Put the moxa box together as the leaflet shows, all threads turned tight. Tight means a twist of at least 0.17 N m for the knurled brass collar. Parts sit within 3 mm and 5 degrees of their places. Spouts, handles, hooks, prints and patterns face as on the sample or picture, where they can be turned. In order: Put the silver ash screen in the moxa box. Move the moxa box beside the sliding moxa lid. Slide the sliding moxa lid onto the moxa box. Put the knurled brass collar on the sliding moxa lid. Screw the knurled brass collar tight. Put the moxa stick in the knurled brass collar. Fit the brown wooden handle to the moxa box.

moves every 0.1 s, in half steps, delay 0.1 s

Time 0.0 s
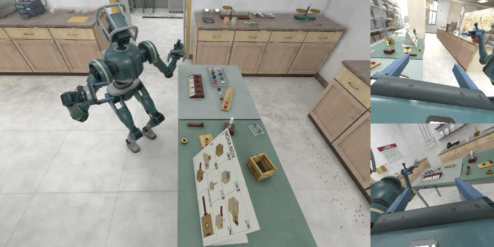C547 R395660457587507549546522414110e323718464 L484667565490506401401512510110e462733630

hold
R500496500 L500496500
R500488500e500488500 L500488500e500488500
R500474500e500474500 L500474500e499474499
R500462500e500462500 L500462500e499462499
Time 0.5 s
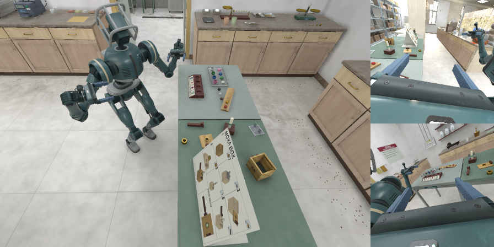C547 R395658457587507549546522414110e323717464 L484665565490506401401512510110e462732630

R500452500e500454497 L500452500e504454501
R500446500e498448493 L500446500e510448504
R500450500e499452496 L500450500e506452503
R500456500e500458500 L500456500e500458500
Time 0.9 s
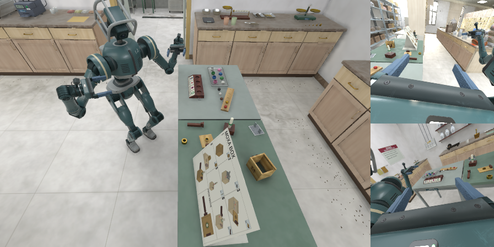C547 R395647457587507549546522414110e322707463 L484655565490506401401512510110e463723631

R500458500e501458501 L500458500e499458499
R500458500e500458500 L500458500e499458499
R500458500e500458500 L500458500e500458500
R500458500e500458500 L500458500e500458500
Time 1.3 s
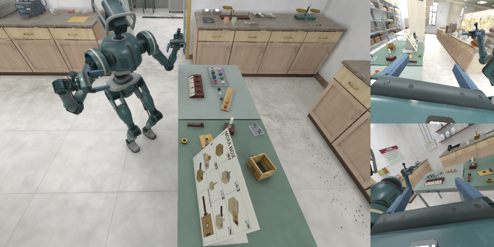C547 R395638457587507549546522414110e322698463 L484646565490506401401512510110e464714631

R500458500e500458500 L500458500e500458500
R500460500e500460500 L500460500e499460499
R500462500e500460503 L500462500e497460500
R500460500e500458500 L500458500e499458501
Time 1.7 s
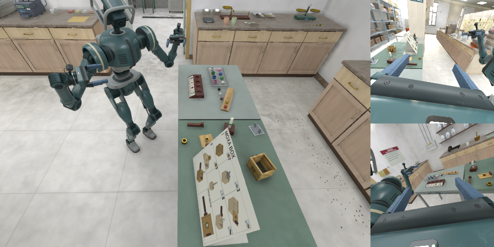C547 R395630457587507549546522414110e322689463 L484637565490506401401512510110e464705631

R500458500e500458500 L500458500e500458500
R500458500e500458500 L500460500e499460499
R500466500e501464504 L500466500e491464497
R500478500e503474508 L500476500e487472496
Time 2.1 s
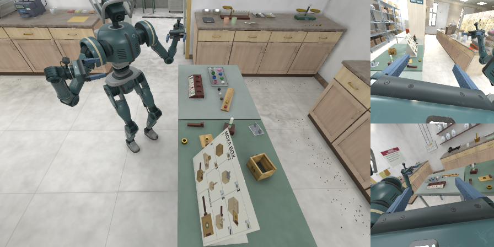C547 R395621457587507549546522414110e322681463 L484628565490506401401512510110e464696631

R500490500
hold
hold
hold
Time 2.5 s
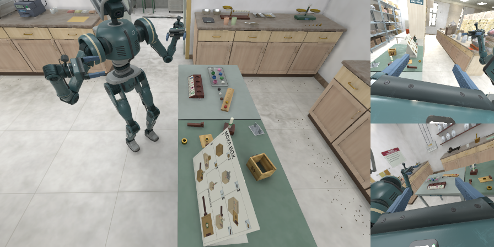C547 R395619457587507549546522414110e323678464 L484627565490506401401512510110e462693630

hold
hold
B503498500
B510494499
B517488499
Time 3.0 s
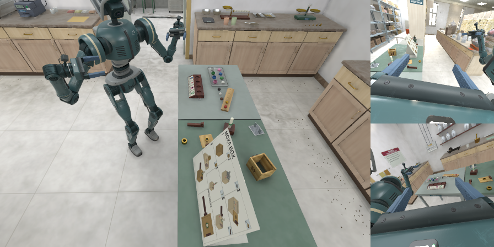C547 R395619456587507549546522414110e323677464 L484626565490506401401512510110e462693630

B524483498
B531479498
B537476497
B542472497
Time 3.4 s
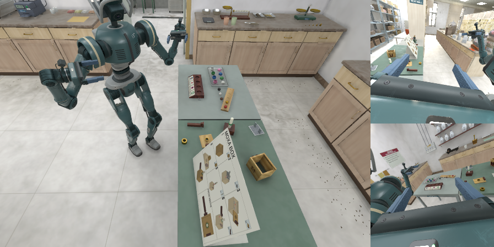C547 R398619444587507548546522414110e325677453 L487626551490506401401512511110e465693619

B547469497
B551466497
B554463497
B556462496
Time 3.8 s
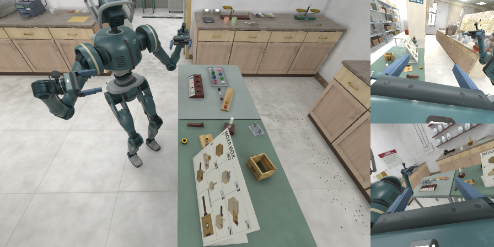C547 R403619420588507547545522413110e330677432 L493626527489506401401512512110e472693596

B558461496
B558461496
B558461496
B556462496
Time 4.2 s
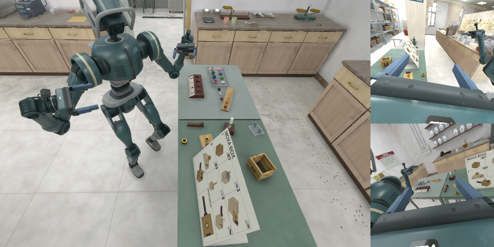C547 R409619391588507546544522413110e336677404 L500626497488506401402512513110e479693566

B555463496
B552465496
B547469497
B542472497
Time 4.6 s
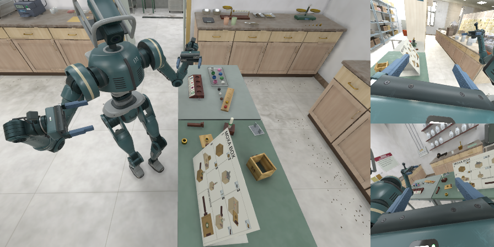C547 R414619364589507545543522412110e341677378 L507626469487507401402512514110e486693538

B537475498
B532478498
B526483498
B518488498
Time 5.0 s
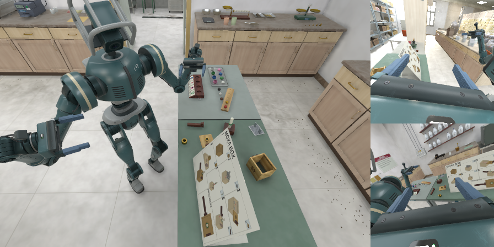C547 R417619347589507545542522412110e344677359 L510626451486506401402512515110e491693519

B511493499
B506496500
B510494500
B521486499
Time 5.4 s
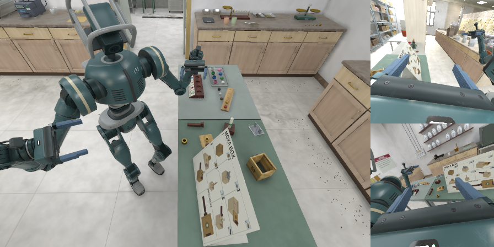C547 R418619342589507544542522412110e346677353 L512626446486506401402512515110e493693512

B535478498
B542474497
B542475497
B533479498
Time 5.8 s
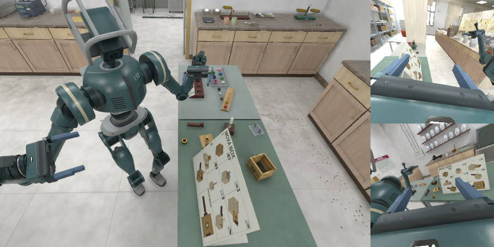C547 R421619325590507544541522412110e349677339 L516627428485507401402512516110e496693498

B520488499
B510495500
B515495499
B528490498
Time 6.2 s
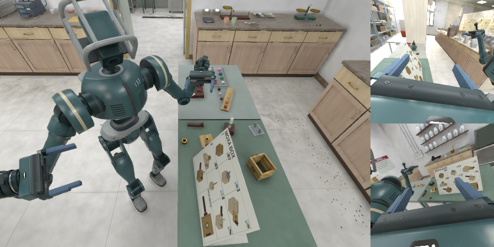C547 R423619316590507544541522412110e351677328 L518626419485506401402512516110e500693486

B541485498
B543483498
B536486498
B521492499
